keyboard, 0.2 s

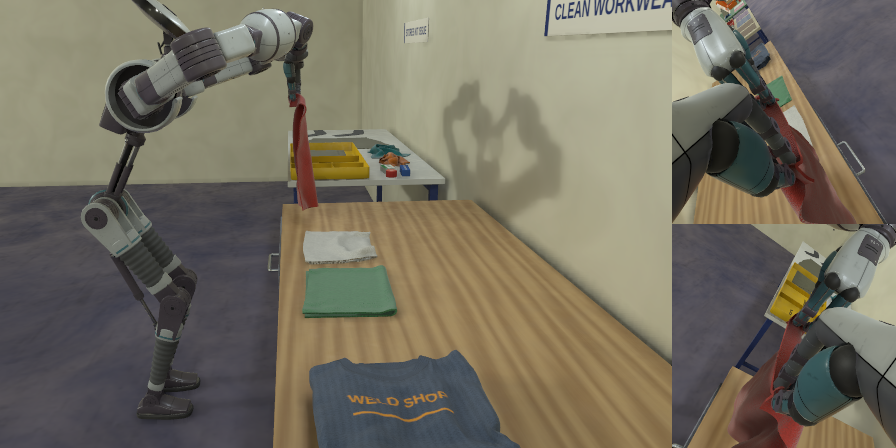R -150 153 2063, 0 100 3, -3 -3 100, 1, tips 21 47 153, 27 69 156, 6 67 154. L -158 151 2220, 0 100 -3, -7 3 100, 0, tips 20 -49 154, 30 -69 155, 6 -67 156. Base. Camera 1417, 0 29 96, 100 0 0

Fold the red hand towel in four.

R> d12 f16 x1 L> d13 f16 w1
